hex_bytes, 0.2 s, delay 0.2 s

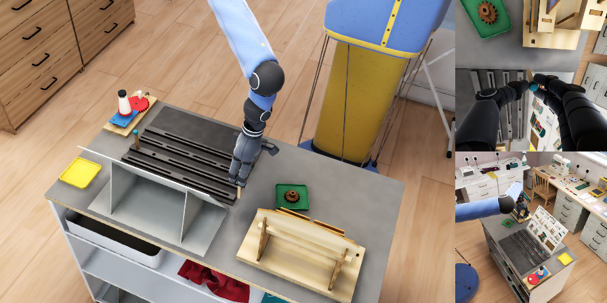R 74 1077 864, -12 99 -9, -40 -13 -91, 7, tips 0 -15 176, 15 13 178, -15 15 178. Base. Camera 2095, 2 74 67, 100 -3 0

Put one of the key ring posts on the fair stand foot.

94F82287B800800800FFF800800800800800800800800800800800800
